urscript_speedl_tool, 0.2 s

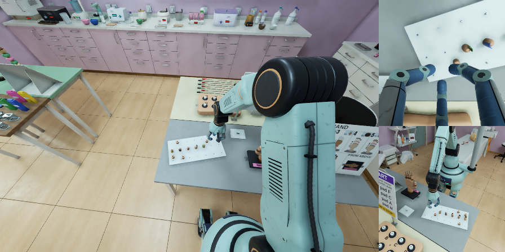R 155 668 404, 0 100 -1, -81 1 59, 27, tips 0 -21 146, 19 11 147, -18 10 146. Base. Camera 763, 0 81 59, 100 0 0

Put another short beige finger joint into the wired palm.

speedl(in_tool([0.031, 0.114, 0.091, 0.02, 0.00, 0.00]), a=5)
rq_move(207)
set_thumb([0.000, 0.000, 0.000])
set_index([0.000, 0.000, 0.000])
set_middle([0.000, 0.000, 0.000])
set_base([0.000, 0.000, 0.00])
